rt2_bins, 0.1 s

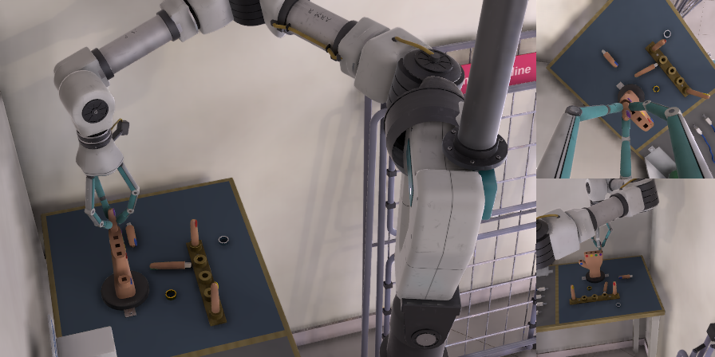R 585 -227 184, -2 -1 -100, -61 79 1, 12, tips 0 -12 198, 11 7 200, -11 7 200. Base. Camera 202 904 1357, 5 -73 -68, -100 -7 0

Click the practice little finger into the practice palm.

0 128 129 129 128 128 128 234 128 128 128 128 128 128 128 128 128 128 128 128
